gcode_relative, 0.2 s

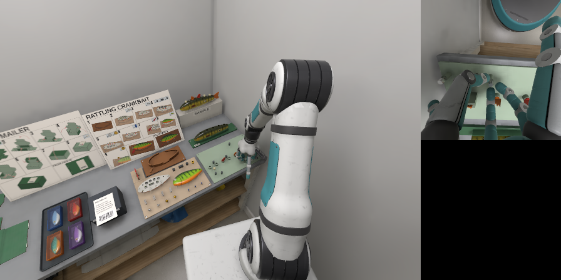R 502 -146 36, 0 0 -100, 57 82 0, 18, tips 0 -17 147, 112 -36 130, 10 14 147, -10 14 146, -111 -36 131. Base. Camera 18 167 814, 63 -16 -76, -25 -97 0

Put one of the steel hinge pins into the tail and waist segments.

G91 G1 X0.0 Y0.0 Z0.0 A0.0 B0.0 C0.0 S8.5
M100 (thumb) 0.0 3.0 0.0
M100 (middle) -2.0 -3.0 0.0
M100 (ring) 2.0 -3.0 0.0
